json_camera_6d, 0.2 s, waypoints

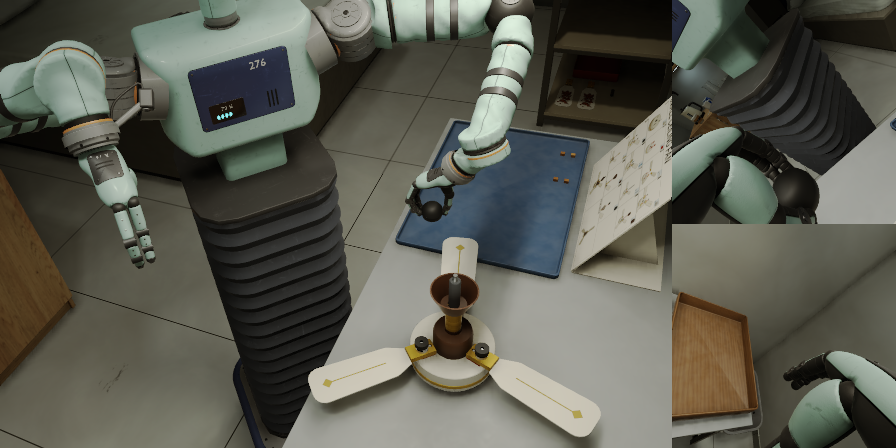R -250 10 808, 10 73 67, 38 60 -71, 81, tips 13 -10 103, 18 89 104, 3 90 105. L 188 -30 1249, 11 74 67, 94 13 -31, 35, tips 13 -14 105, 17 -62 106, 3 -61 106. Base. Camera 1938, -10 -73 -67
{"right": {"position": [-0.250, 0.010, 0.808], "rotation": [0.922, -0.320, 0.219, 0.375, 0.598, -0.708], "gripper": 0.081, "thumb": [0.013, -0.010, 0.103], "index": [0.018, 0.089, 0.104], "middle": [0.003, 0.090, 0.105]}, "left": {"position": [0.188, -0.030, 1.249], "rotation": [0.317, -0.664, 0.677, 0.942, 0.135, -0.308], "gripper": 0.035, "thumb": [0.013, -0.014, 0.105], "index": [0.017, -0.062, 0.106], "middle": [0.003, -0.061, 0.106]}, "base": [0.000, 0.000, 0.000]}

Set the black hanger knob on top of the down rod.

{"right": {"position": [-0.250, 0.010, 0.808], "rotation": [0.922, -0.320, 0.218, 0.375, 0.598, -0.708], "gripper": 0.081, "thumb": [0.013, -0.010, 0.103], "index": [0.018, 0.089, 0.104], "middle": [0.003, 0.090, 0.105]}, "left": {"position": [0.193, -0.015, 1.214], "rotation": [0.087, -0.682, 0.726, 0.989, -0.027, -0.144], "gripper": 0.020, "thumb": [0.015, -0.035, 0.100], "index": [0.017, -0.049, 0.103], "middle": [0.003, -0.054, 0.104]}, "base": [0.000, 0.000, 0.000]}
